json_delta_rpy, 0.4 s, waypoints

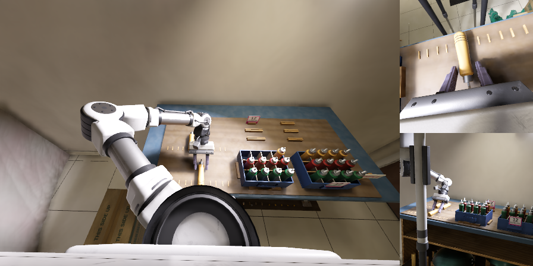R 522 1 829, -64 1 -77, 1 100 0, 42. Base. Camera 245 1 1452, 61 1 -79, 2 -100 0

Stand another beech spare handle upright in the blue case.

{"arm": {"position": {"x": 0.0, "y": -0.6, "z": -1.0}, "rotation": {"roll": -0.1, "pitch": -0.2, "yaw": 0.0}, "grip": 0.16}, "base": {"forward": 0.0, "left": -0.2, "turn_left": 0.0}}
